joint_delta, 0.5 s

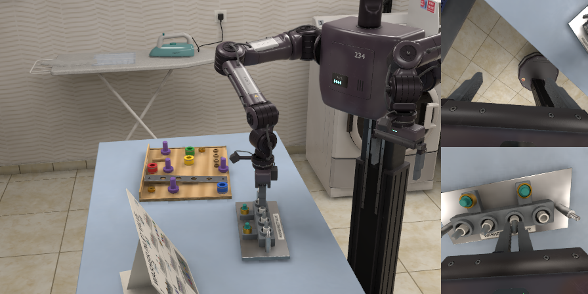R joints 89 20 -110 92 -69 -2 27, 459 -62 954, 0 0 -100, -71 -71 0, 11. L joints -11 130 15 119 -69 34 135, 401 346 1197, 0 0 -100, 0 -100 0, 110. Torso joints 853. Base. Camera 1603 1032 1861, -60 -68 -42, -74 67 -2

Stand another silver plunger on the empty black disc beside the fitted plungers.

R486495493487511491493497 L499500500499500500500500 B500500500
